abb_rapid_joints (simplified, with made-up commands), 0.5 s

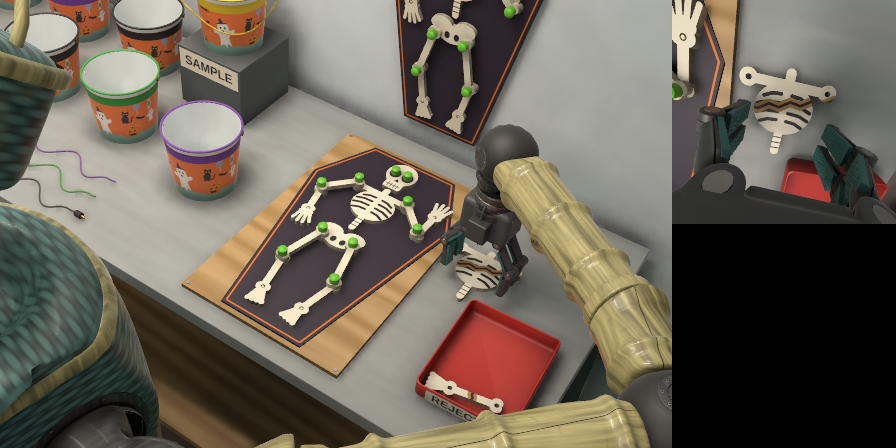R joints 95 39 82 99 94 85 -126, 765 -124 38, -2 -1 -100, 10 -99 0, 90. Torso joints 515. Camera -102 -589 1057, 53 48 -70, 70 -71 5
MoveAbsJ [94.9,38.7,81.9,98.9,93.8,85.3,-126.2], v10, fine, tool0;
g_MoveTo 89.8;
Set_torso [515.4];

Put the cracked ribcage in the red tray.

MoveAbsJ [94.0,37.5,81.9,97.3,92.7,84.1,-131.2], v40, fine, tool0;
Set_torso [516.8];
